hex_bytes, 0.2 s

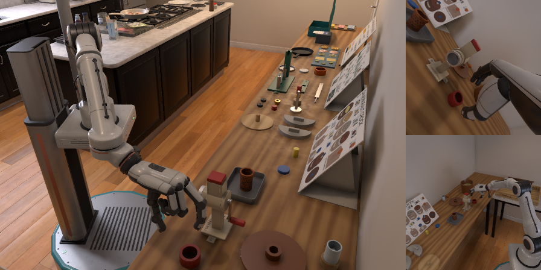R -65 669 624, 23 89 -39, 95 -30 -13, 83, tips 21 14 177, 34 118 179, 9 119 178, -14 57 94, -30 55 84. Base. Camera 789, 0 53 85, 100 0 0

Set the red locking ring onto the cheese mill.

7DF8468C090A8E78D8637800800800800800800800800800800800800800800800800800800
